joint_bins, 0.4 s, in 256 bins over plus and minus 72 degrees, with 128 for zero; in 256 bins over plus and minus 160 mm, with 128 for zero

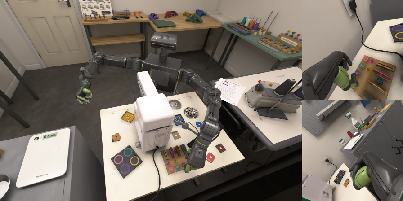R joints 116 75 -108 97 135 -17 46, 579 -288 910, 35 92 -17, 94 -35 0, 0, tips 21 44 80, 17 48 125, 6 44 74, -10 40 66, -22 39 60. L joints 109 35 -101 44 103 -62 12, 693 315 813, 2 -17 -98, -100 -1 -1, 16, tips 17 -25 106, 17 -69 108, 6 -43 74, -10 -40 66, -21 -39 59. Torso joints 102. Base. Camera 978 200 1515, -65 -19 -73, -32 95 4

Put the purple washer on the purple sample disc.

128 128 128 128 128 128 128 0 128 128 128 128 128 128 128 128 128 128 128 128 128 128 128 125 132 122 136 129 138 132 42 128 128 128 128 128 128 128 128 128 128 128 128 128 128 128 127 128 128 128
